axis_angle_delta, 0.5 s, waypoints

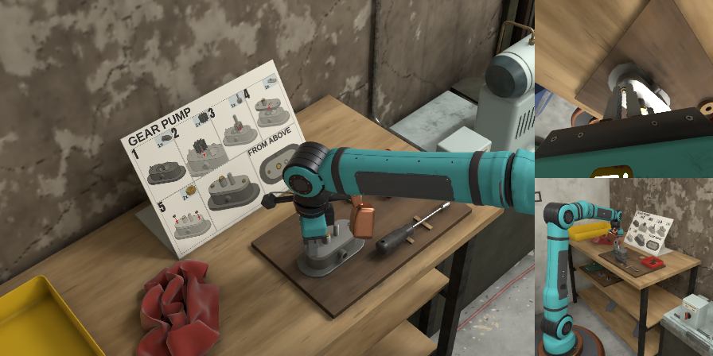R 721 65 77, 0 0 -100, 59 -81 0, 9. Camera 241 895 1190, 42 -60 -69, -85 -52 -7

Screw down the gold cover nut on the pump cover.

position: 0.0 0.0 0.0; rotation: 0.01 -0.44 0.90 0.2; gripper: 2.0
